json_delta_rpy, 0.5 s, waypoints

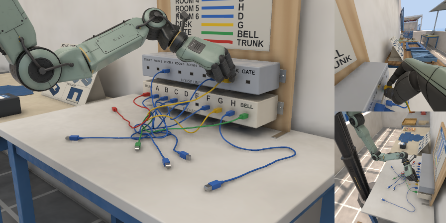R 576 -451 179, 56 -33 -76, -45 -89 6, 0, tips 21 43 148, 21 69 150, 9 54 76, -14 52 68. Base. Camera -422 -690 366, 88 38 -27, 39 -92 -2

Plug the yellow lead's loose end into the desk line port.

{"arm": {"position": {"x": 14.2, "y": -1.3, "z": -2.1}, "rotation": {"roll": -0.2, "pitch": -0.3, "yaw": -2.0}, "thumb": {"thumb_x": 5.3, "thumb_y": 36.2, "thumb_z": -17.3}, "index": {"index_x": 8.0, "index_y": -39.1, "index_z": -20.9}, "middle": {"middle_x": 0.0, "middle_y": 0.5, "middle_z": -0.6}, "ring": {"ring_x": 0.0, "ring_y": 0.1, "ring_z": -0.1}}}
